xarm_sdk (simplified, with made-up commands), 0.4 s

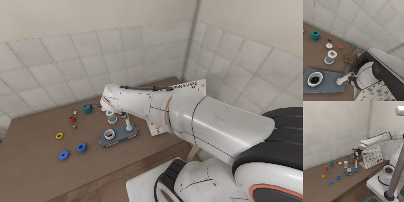R 472 86 188, 0 -1 -100, 93 -37 0, 13, tips 21 48 176, 34 82 178, 9 83 177, -14 57 93, -30 56 84. Base. Camera 15 125 737, 64 -28 -71, -40 -92 0
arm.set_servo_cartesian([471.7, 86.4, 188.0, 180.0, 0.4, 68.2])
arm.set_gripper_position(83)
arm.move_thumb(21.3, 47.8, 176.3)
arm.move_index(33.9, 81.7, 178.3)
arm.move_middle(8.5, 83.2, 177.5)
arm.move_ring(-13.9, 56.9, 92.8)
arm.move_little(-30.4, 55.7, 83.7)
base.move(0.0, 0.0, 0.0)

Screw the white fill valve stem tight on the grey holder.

arm.set_servo_cartesian([471.7, 87.1, 188.3, 179.9, 0.4, 56.6])
arm.set_gripper_position(0)
arm.move_thumb(24.0, 76.4, 167.0)
arm.move_index(31.0, 66.8, 173.4)
arm.move_middle(7.8, 70.6, 172.2)
arm.move_ring(-13.8, 56.8, 85.9)
arm.move_little(-29.1, 57.1, 78.1)
